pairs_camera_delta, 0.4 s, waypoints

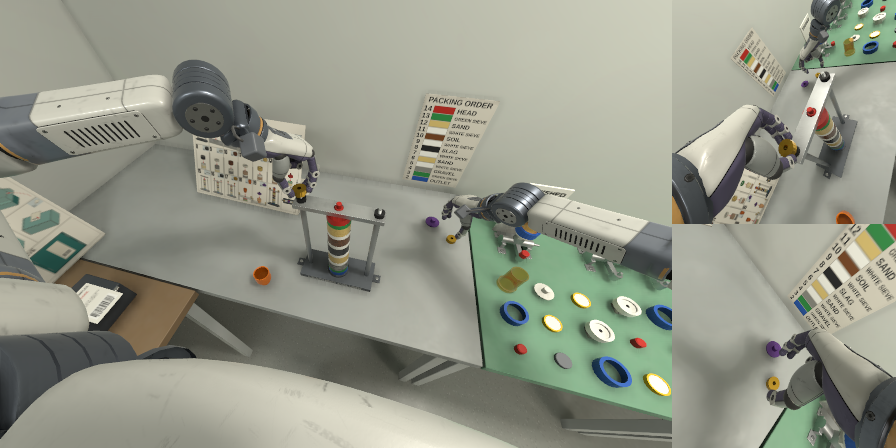R 348 3 713, 0 62 78, -14 -77 62, 60, tips 15 9 124, 23 82 126, 6 87 126, -10 40 66, -22 39 59. L -75 -74 492, 2 65 76, -82 45 -36, 22, tips 15 -27 124, 24 -64 125, 6 -64 125, -10 -43 56, -22 -42 51. Base. Head 15 51. Camera 654, 0 -63 -78

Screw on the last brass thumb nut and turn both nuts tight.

R: position x=+21 y=+25 z=+42 rotation rx=-0.1 ry=-0.1 rz=+0.0 grip=-12 thumb thumb_x=+0 thumb_y=+9 thumb_z=+0 index index_x=+0 index_y=-6 index_z=+0 middle middle_x=+0 middle_y=-8 middle_z=-1 ring ring_x=+0 ring_y=+0 ring_z=+0 little little_x=+0 little_y=+0 little_z=+0 | L: position x=+1 y=+3 z=+6 rotation rx=-0.2 ry=+0.8 rz=+0.6 grip=-15 thumb thumb_x=+1 thumb_y=-20 thumb_z=-6 index index_x=-2 index_y=+11 index_z=-3 middle middle_x=+0 middle_y=+10 middle_z=-4 ring ring_x=+0 ring_y=+0 ring_z=+0 little little_x=+1 little_y=+1 little_z=+0 | base forward=+0 left=+0 turn_left=+0.0
